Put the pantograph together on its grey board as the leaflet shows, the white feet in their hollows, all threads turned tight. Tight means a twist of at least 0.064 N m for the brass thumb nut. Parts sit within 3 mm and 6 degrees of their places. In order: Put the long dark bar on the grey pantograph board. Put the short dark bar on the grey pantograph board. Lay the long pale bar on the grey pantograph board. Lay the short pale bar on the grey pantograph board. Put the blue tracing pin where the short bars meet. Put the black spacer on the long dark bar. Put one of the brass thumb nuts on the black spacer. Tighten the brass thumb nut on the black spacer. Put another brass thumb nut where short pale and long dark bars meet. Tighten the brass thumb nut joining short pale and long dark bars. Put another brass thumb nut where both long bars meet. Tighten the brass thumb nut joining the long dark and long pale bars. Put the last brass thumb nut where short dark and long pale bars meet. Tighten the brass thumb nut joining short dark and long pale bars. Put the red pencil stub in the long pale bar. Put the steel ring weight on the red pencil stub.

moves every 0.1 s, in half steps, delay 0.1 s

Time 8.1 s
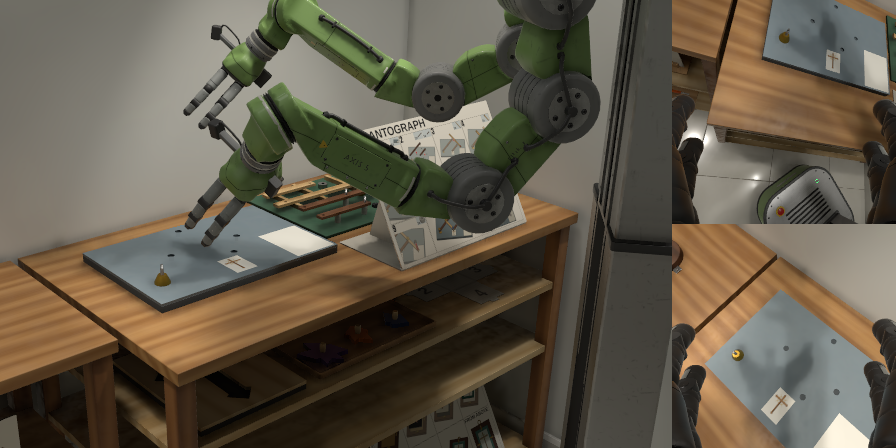C522 R435618687433574505507500600126t518426647i518574647m482574647r482426647e547605675 L459631588468573561563468571126t518574647i518426647m482426647r482574647e549615567

hold
hold
hold
hold
hold
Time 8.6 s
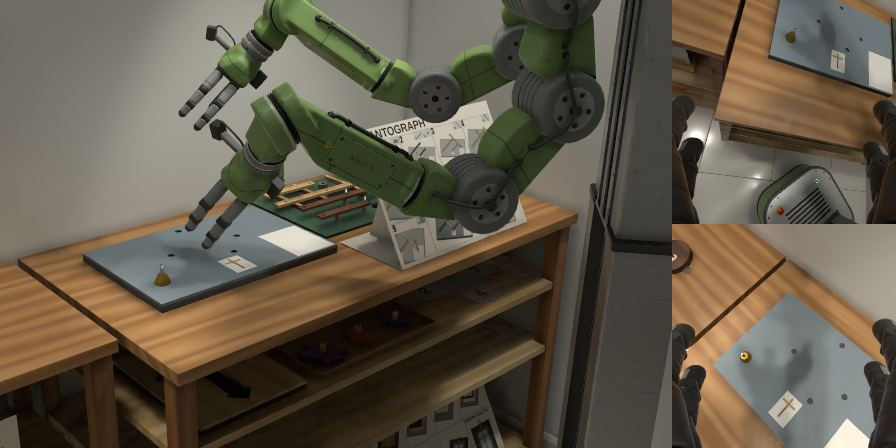C522 R434618685432574503506501600126t518426647i518574647m482574647r482426647e545605673 L460630586467573560562469572126t518574647i518426647m482426647r482574647e549615566

hold
hold
hold
hold
R507502507t500503500i500497500m500497500r500503500e504492501 Le502490500
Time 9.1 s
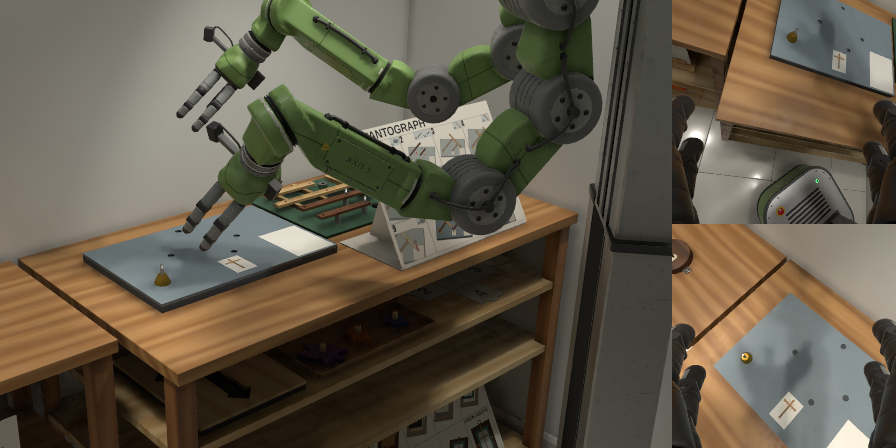C522 R434618684433574503506501600126t518426647i518574647m482574647r482426647e545605673 L459630586467573560562469572126t518574647i518426647m482426647r482574647e549615566

R511506512502498498500t500508500i500492500m500492500r500508500
R519512525505494495500t500512500i500488500m500488500r500512500
R530520535506494491500t500511500i500489500m500489500r500511500
R541522549506492489500t500508500i500489500m500489500r500511500
R549528559507488486500t500506500i500489500m500489500r500511500
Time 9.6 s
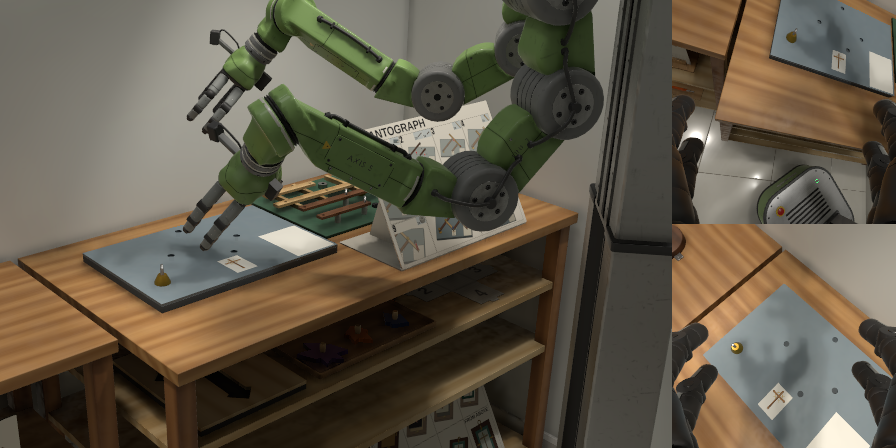C522 R438621689436576503503498600108t518438647i518562647m482562647r482438647e547605675 L459630586467573560562469572126t518574647i518426647m482426647r482574647e549614566

R554532564509488486500t500505500i500489500m500489500r500511500
R555536566509488484500t500505500i500489500m500489500r500511500
R555536566509488484500t500507500i500489500m500489500r500511500
R554536564507486484500t500508500i500489500m500489500r500511500
R554534564507486484500t500509500i500489500m500489500r500511500
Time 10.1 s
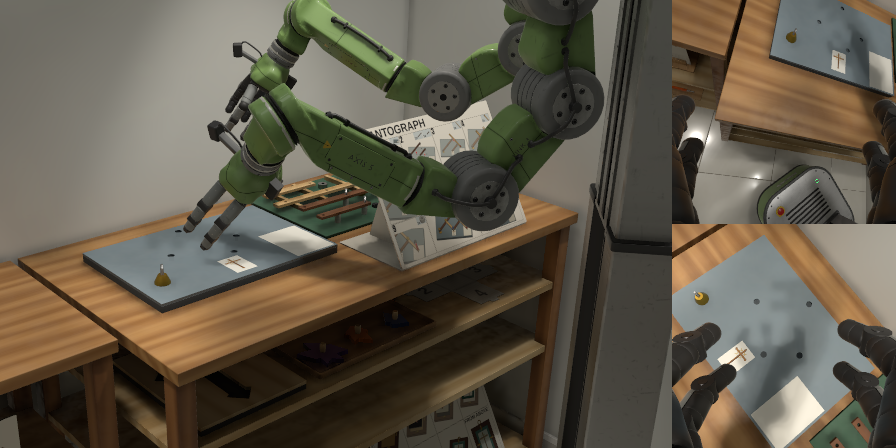C522 R452630706446584503490491599083t518447647i518546647m482546647r482454647e553606679 L459630586467573560562469572126t518574647i518426647m482426647r482574647e549614566

R553534567507486484500t500509500i500488500m500488500r500512500
R554534564507488484500t500509500i500488500m500488500r500512500
R554532564507488484500t500508500i500488500m500488500r500512500
R554534564507486484500t500511500i500494500m500494500r500506500
R552534565507484484500t500512500i500495500m500495500r500505500
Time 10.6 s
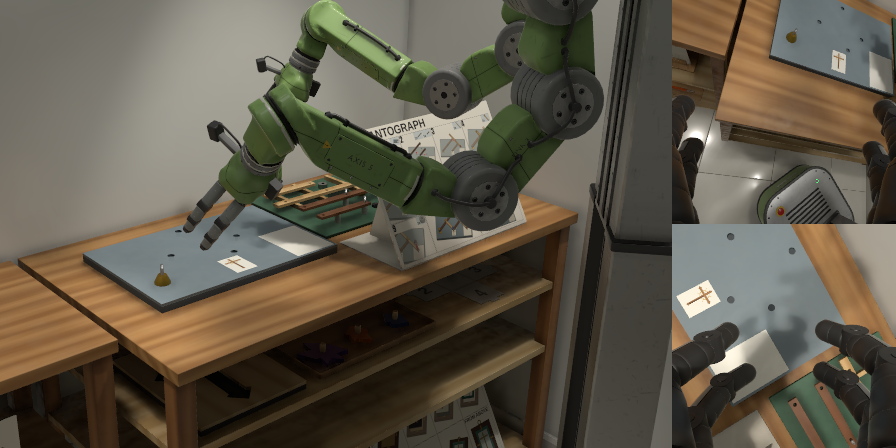C522 R467640724459591501476487596053t518461647i518530647m482530647r482470647e555606684 L459630586467573560562469572126t518574647i518426647m482426647r482574647e549614566

R554536564507486484500i500498499m500498499r500502499
R554534564505486485500t500506498i500488497m500488497r500512497
R554534564505486485500t500503500i500499500m500499500r500501500
R553532567505486485500t500505499i500495499m500495499r500505499
R554534564505486485500t500502500i500505501m500505501r500495501e494504532 Le498498500
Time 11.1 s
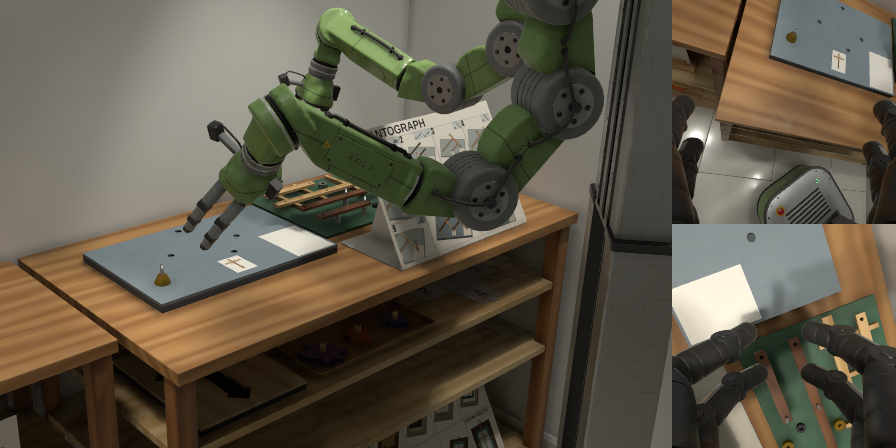C522 R482650742472596501460487591030t518473646i518520645m482520645r482480645e556606691 L459630586467573560562469572126t518574647i518426647m482426647r482574647e549614566

R554534564505484485500t500501500
R554534564503484485500
R554534564503486485500
R554534562503486485500
R554534562503484485500
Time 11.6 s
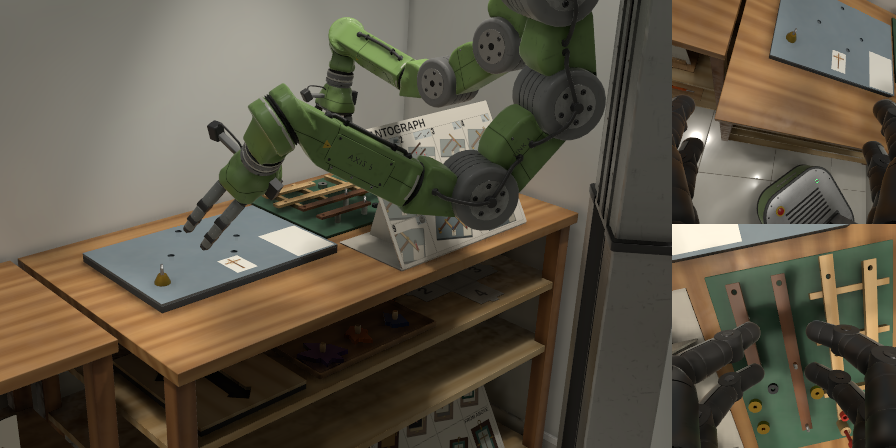C522 R497661760486599500446492584033t518475646i518524646m482524646r482475646e555605701 L459630586467573560562469572126t518574647i518426647m482426647r482574647e550614566

R551532559503486485500
R545532552501488487500
R535536540502490489500
R524540528503492493500
R513538514
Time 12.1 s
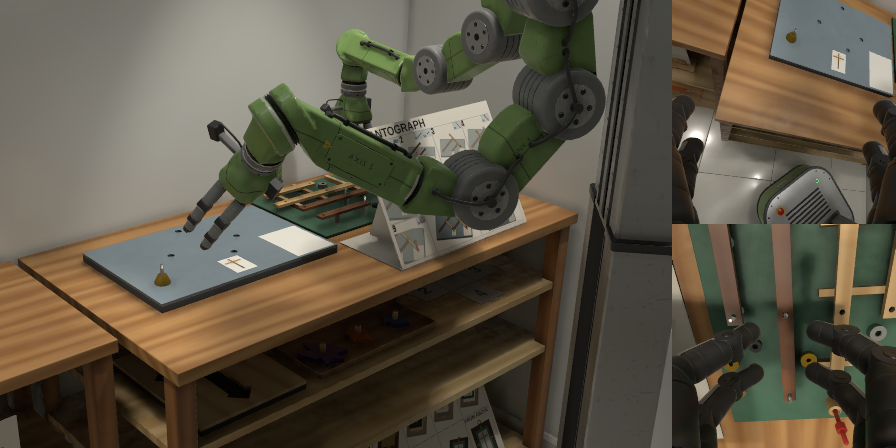C522 R509671776498600499435500576033t518475646i518525646m482525646r482475646e553602712 L459630586467573560562469572126t518574647i518426647m482426647r482574647e549614566

R507532505
R504520499502500500500
R502510498
R500504498
hold
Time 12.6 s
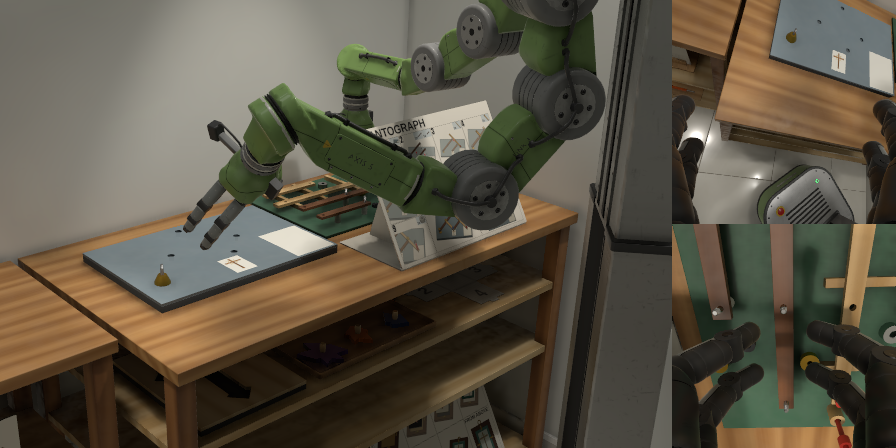C522 R511679778500600500433500574033t518475646i518525646m482525646r482475646e552602714 L459630586467573560562469572126t518574647i518426647m482426647r482574647e549614566

R502498498
hold
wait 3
R501496496
hold
hold
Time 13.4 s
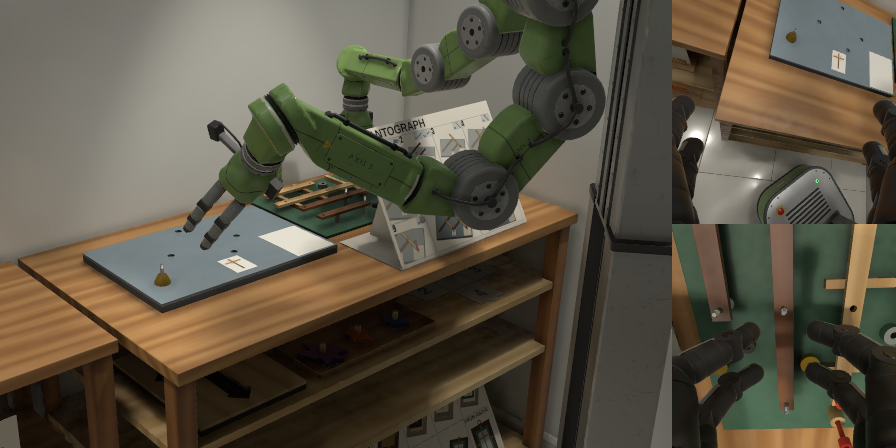C522 R511679778500600500433500575033t518475646i518525646m482525646r482475646e552602714 L459630586467573560562469572126t518574647i518426647m482426647r482574647e549614566

hold
R502506498
R502516498
R500528498
R500536500
R502536500
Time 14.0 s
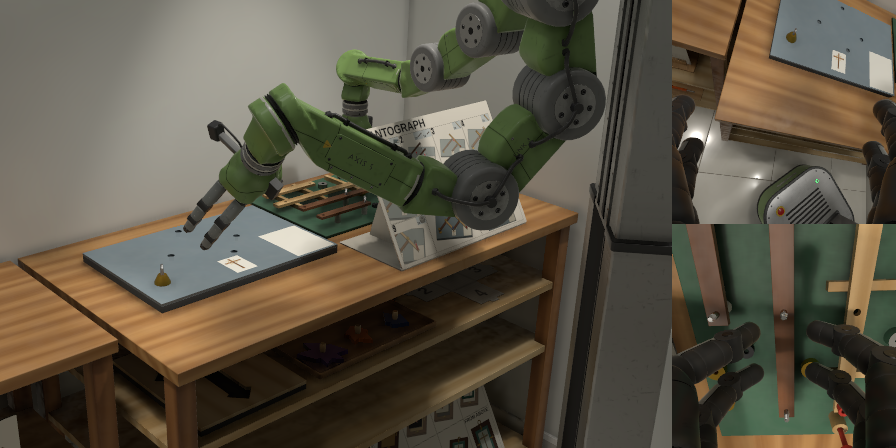C522 R511683778500600500433500575033t518475646i518525646m482525646r482475646e552602715 L459630586467573560562469572126t518574647i518426647m482426647r482574647e549614566

R502530498502500500500
R502524498
R502520498
R502516498
R502508498
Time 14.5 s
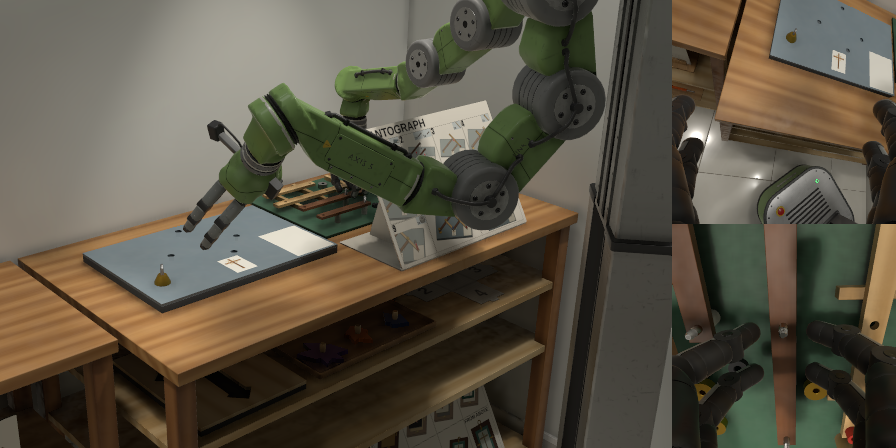C522 R511692778500600500433500574033t518475646i518525646m482525646r482475646e550600717 L459630586467573560562469572126t518574647i518426647m482426647r482574647e549614566

R502502500
hold
R502498498
Rt500502500i500498500m500498500r500502500
Rt500504500i500496500m500496500r500504500
Rt500504500
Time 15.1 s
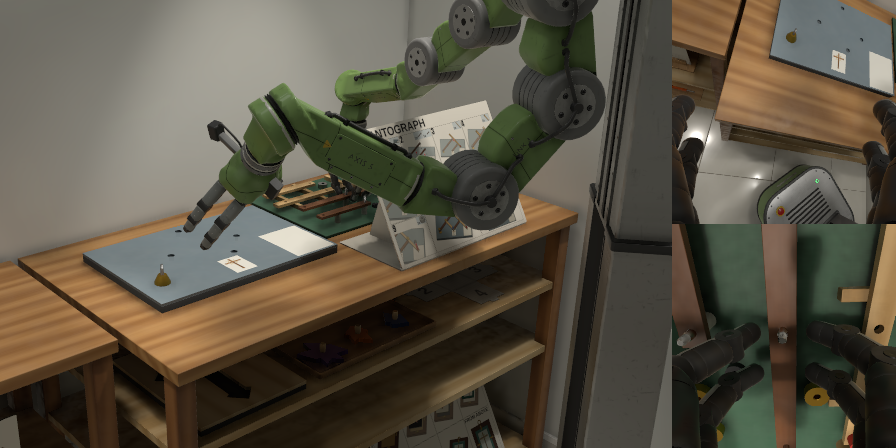C522 R511693778500600500433500574032t518476646i518524646m482524646r482476646e549600718 L459630586467573560562469572126t518574647i518426647m482426647r482574647e550614566

Rt500504500i500496500m500496500r500504500
Rt500504500i500496500m500496500r500504500
Rt500504500i500496500m500496500r500504500
Rt500504500i500496500m500496500r500504500
Rt500504500i500496500m500496500r500504500
